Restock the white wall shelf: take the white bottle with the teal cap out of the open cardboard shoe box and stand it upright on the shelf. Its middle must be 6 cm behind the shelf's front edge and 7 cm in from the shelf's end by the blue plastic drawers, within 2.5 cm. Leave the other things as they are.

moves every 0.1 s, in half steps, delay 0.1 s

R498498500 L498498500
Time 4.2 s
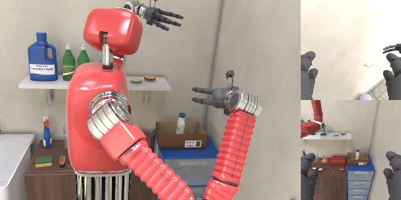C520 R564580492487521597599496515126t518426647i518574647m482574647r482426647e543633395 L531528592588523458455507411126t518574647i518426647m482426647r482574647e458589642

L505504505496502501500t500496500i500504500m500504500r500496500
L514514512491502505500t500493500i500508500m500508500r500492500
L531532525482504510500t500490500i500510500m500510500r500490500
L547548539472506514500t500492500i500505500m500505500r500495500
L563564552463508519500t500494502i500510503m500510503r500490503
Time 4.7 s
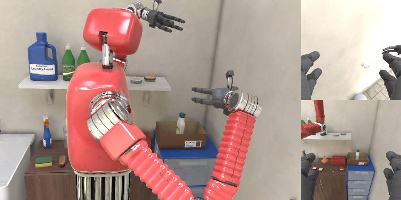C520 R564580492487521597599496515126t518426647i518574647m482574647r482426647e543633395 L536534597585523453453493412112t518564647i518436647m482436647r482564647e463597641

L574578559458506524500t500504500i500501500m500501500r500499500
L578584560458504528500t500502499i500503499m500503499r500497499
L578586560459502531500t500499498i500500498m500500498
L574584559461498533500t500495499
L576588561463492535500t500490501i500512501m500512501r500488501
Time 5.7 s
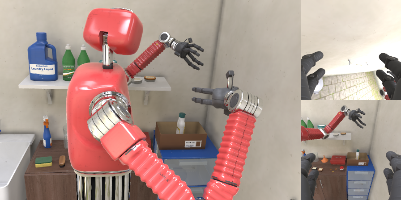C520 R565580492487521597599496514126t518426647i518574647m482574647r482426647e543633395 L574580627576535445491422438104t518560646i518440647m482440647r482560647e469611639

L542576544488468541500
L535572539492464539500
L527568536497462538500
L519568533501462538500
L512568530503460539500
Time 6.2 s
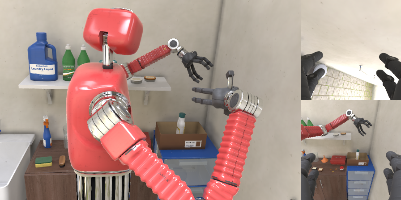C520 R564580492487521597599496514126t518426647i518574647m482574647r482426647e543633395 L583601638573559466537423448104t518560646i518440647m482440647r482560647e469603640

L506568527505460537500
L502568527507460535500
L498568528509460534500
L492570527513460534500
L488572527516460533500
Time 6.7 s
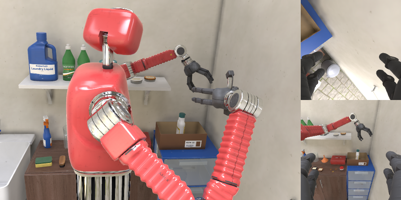C520 R564580492487521597599496514126t518426647i518574647m482574647r482426647e543633395 L583621646558582494575444464104t518560646i518440647m482440647r482560647e474603640

L484578526516460533500
L482580528518462531500
L478584529522462531500
L473590533524462532500
L471594534526464530500
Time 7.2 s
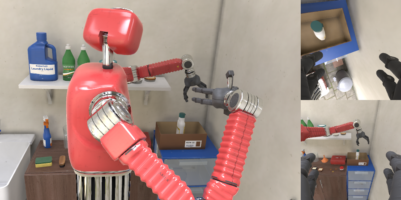C520 R564580492487521597599496514126t518426647i518574647m482574647r482426647e543633395 L578643655529592525596473488104t518560646i518440647m482440647r482560647e481608637

L469600536530466529500
L466602538532468529500
L467594534531472525500
L472580528527480520500
L478564523522486515500
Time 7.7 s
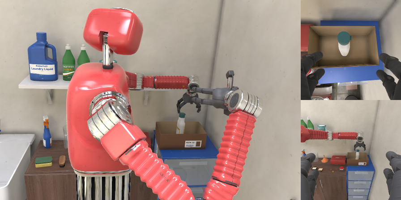C520 R565580492487521597599496514126t518426647i518574647m482574647r482426647e543633395 L569668664499586552599496510104t518560646i518440647m482440647r482560647e488617633

L484544516517490510500
L489524508509496505500
hold
L498498502502500500500
hold
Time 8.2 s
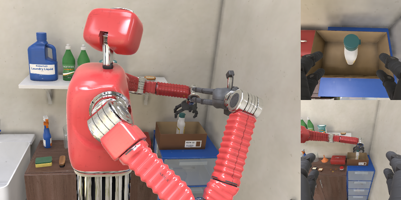C520 R564580492487521597599496515126t518426647i518574647m482574647r482426647e543633395 L567674667492581558599500514104t518560646i518440647m482440647r482560647e490620631

Lt500499501
L497506504t500495501i500503500m500503500r500497500
L496522514t500492500i500507500m500507500r500493500
L494546527t500489500i500510500m500510500r500490500
L495564538i500511500m500511500r500489500
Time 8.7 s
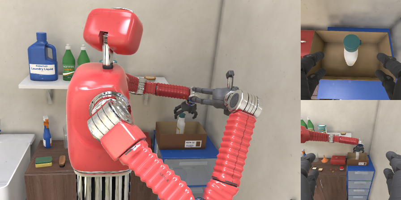C520 R564580492487521597599496515126t518426647i518574647m482574647r482426647e543633395 L567679670492581558599500514091t518552647i518446647m482446647r482554647e490621630

L493578546t500494500i500511500m500511500r500488500
L493578546t500496500i500512500m500512500r500488500
L492572541t500496500i500512500m500512500r500488500
L493558531t500494500i500512500m500512500r500488500
L495542523t500493500i500512500m500512500r500488500
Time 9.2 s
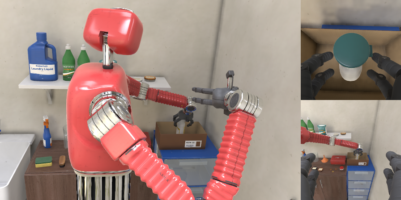C520 R565580492487521597599496514126t518426647i518574647m482574647r482426647e543633395 L565698681491581558599500514065t518544647i518463647m482463647r482537647e494627626

L495530518t500492500i500512500m500512500r500488500
L499516510t500491500i500511500m500511500r500489500
Lt500490500i500505500m500505500r500495500
L498498502t500489500i500501500m500500499r500500499
L498500502t500495500i500503499m500503499r500497499
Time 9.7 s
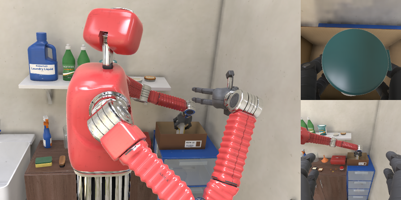C520 R564580492487521597599496515126t518426647i518574647m482574647r482426647e543633395 L565702683492581558599500514041t518530647i518473647m482471647r482529647e496628624

Lt500496499i500512497m500513497r500487497
Lt500488496i500526491m500526492r500474492
Lt500479492i500536485m500536485r500463485
L500490500t500479492i500534485m500535485r500463484
L500476500r500463484
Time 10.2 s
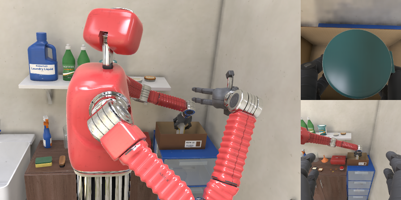C520 R564580492487521597599496515126t518426647i518574647m482574647r482426647e543633395 L565703683492581558599500514035t518527646i518476646m482474646r482528646e496628624

L500452502500500500500
L498428502
L498402500500502500500
L500380502500504500500
L501366506500508498500
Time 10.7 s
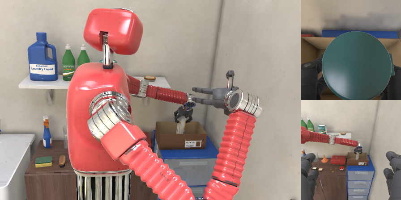C520 R565580492486521597599496515126t518426647i518574647m482574647r482426647e543633395 L565684684493581558599500512035t518527646i518476646m482474646r482528646e491621630

L501362506500510498500
L499356506500510500500
L499356506498512500500
L497354508500514500500
L495356509500516500500
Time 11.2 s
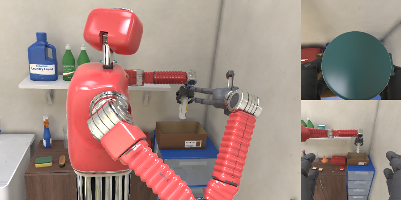C520 R565580492487521597599496515126t518426647i518574647m482574647r482426647e543633395 L566650686499581559600500501035t518527646i518476646m482474646r482528646e485607636

L495356509500518500500
L493354509500520500500
L487360504500522500500
L483358508500524498500
L473364506500526498500
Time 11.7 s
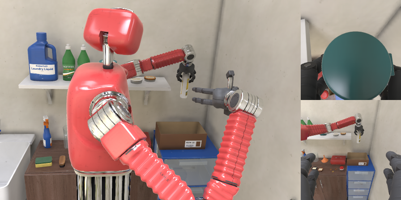C520 R565580492487521597599496515126t518426647i518574647m482574647r482426647e543633395 L564615688510581558599500483035t518527646i518476646m482474646r482528646e483596639

L463362505500528500500
L446382498500526500500
L428410494500520500500
L407444489
L393482483500498500500
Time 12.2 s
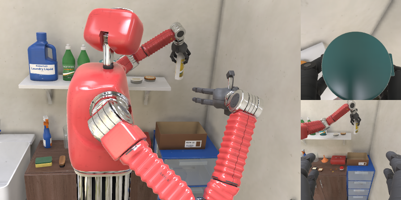C520 R565580492486521597599496515126t518426647i518574647m482574647r482426647e543633395 L550589688521581554593500464035t518527646i518476646m482474646r482528646e470587642

L390504478500490500500
L402514478500484500500
L420516480500480500500
L438514483498480500500
L455512488498486500500
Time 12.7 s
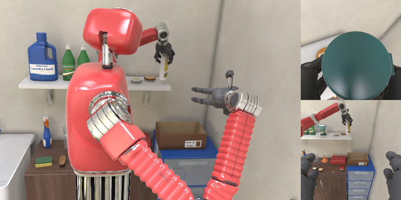C520 R564580492486521597599496515126t518426647i518574647m482574647r482426647e543633395 L527593684514581557597500476035t518527646i518476646m482474646r482528646e443577640

L467510493498490500500
L480504495500494500500
L490498497
hold
hold
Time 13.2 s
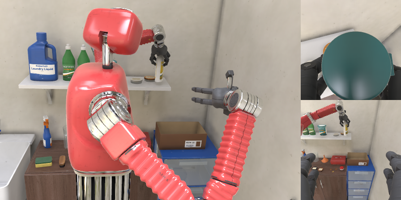C520 R564580492487521597599496515126t518426647i518574647m482574647r482426647e543633395 L522595683511581558598500481035t518527646i518476646m482474646r482528646e439575638

hold
hold
hold
L497490495
L497490495
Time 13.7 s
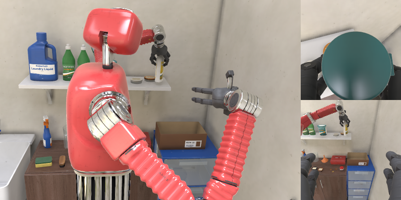C520 R564580492487521597599496515126t518426647i518574647m482574647r482426647e543633395 L522595683511581558598500481035t518527646i518476646m482474646r482528646e439575638

L497490495
hold
hold
hold
L498496498
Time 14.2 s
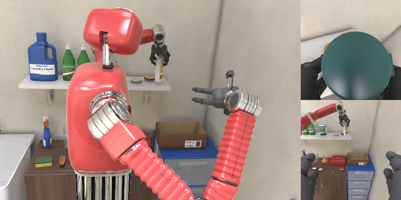C520 R565580492487521597599496515126t518426647i518574647m482574647r482426647e543633395 L522595683511581558598500481035t518527646i518476646m482474646r482528646e439575638

L498500498
L496504497
L496506497
L496504497
L498504498
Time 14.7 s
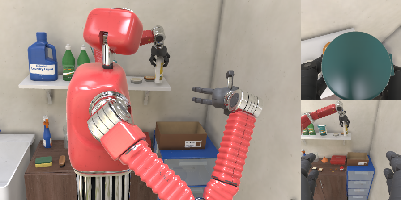C520 R564580492487521597599496515126t518426647i518574647m482574647r482426647e543633395 L522598683511581558598500481035t518527646i518476646m482474646r482528646e437574638

L498504498
L499504496
L499504496
L498504498
L498502498
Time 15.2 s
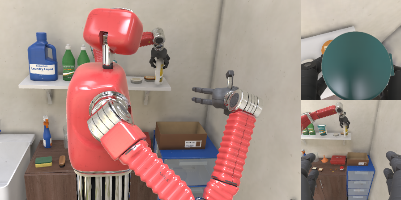C520 R564580492487521597599496515126t518426647i518574647m482574647r482426647e543633395 L522600683511581558598500481035t518527646i518476646m482474646r482528646e437574638

L498502498
L496504497
L496504497
L499492496
L500492498
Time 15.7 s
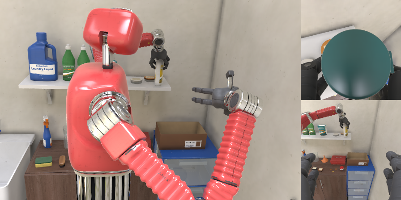C520 R564580492487521597599496515126t518426647i518574647m482574647r482426647e543633395 L522601682511581558598500481035t519527646i518476646m482474646r482528646e436574637

hold
hold
hold
hold
L498496500t500488496i500521493m500522493r500477493
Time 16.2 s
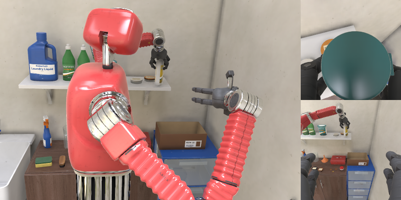C520 R564580492487521597599496515126t518426647i518574647m482574647r482426647e543633395 L522601683511581558598500481035t518527646i518476646m482474646r482528646e437574637

Lt500498499i500504499m500504499r500496499
Lt500501500i500499500m500499500r500501500
hold
hold
Lt500501500i500500499m500499500r500501500
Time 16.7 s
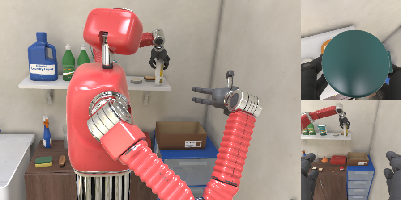C520 R564580492487521597599496515126t518426647i518574647m482574647r482426647e543633395 L522601683511581558598500481040t518530646i518473647m482471647r482530647e437574637

Lt500504500i500497500m500497500r500503500
Lt500509500i500489500m500491500r500508500
Lt500511500i500485500m500489500r500510500
Lt500511500i500486500m500488500r500511500
Lt500508500i500490500m500490500r500509500
Lm500494500
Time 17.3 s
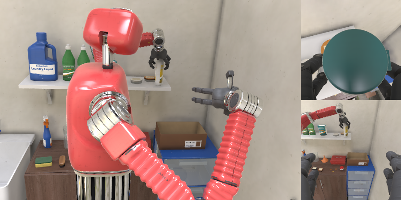C520 R564580492487521597599496515126t518426647i518574647m482574647r482426647e543633395 L522601683511581558598500481067t518542646i518459647m482460647r482541647e437574637

L498498500
Lr500501500
L497498495
L494498483
L493498467
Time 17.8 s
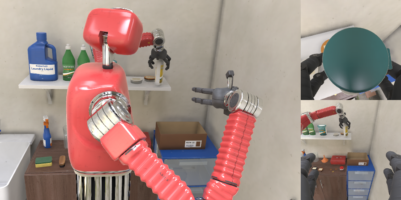C520 R564580492487521597599496515126t518426647i518574647m482574647r482426647e543633395 L521601681511581558598500481074t518545646i518455647m482455647r482545647e436573637

L489498448
L486498431
L480496412
L479496404
L482498415e494500497
